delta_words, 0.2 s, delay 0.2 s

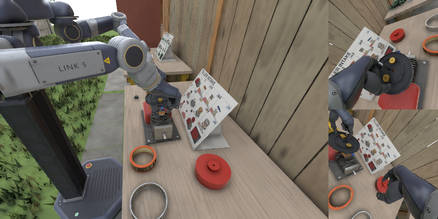R 1 285 407, 0 100 0, 80 0 60, 22, tips 14 21 125, 16 72 125, 7 43 74, -10 41 66, -22 39 60. L -32 375 739, 0 100 0, -87 0 50, 29, tips 15 -17 125, 15 -77 125, 7 -44 74, -10 -40 65, -22 -40 58. Base. Camera 606, 1 56 83, 100 -1 0

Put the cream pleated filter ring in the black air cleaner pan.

R left 4 down 1 away 46 ccw 2 close 3t501502499i500498500m499500500r500499500l500500500 L right 1 up 56 away 3 tipaway 0 open 1t500501500i500499500m500500500r500500501l501500501 B500500500
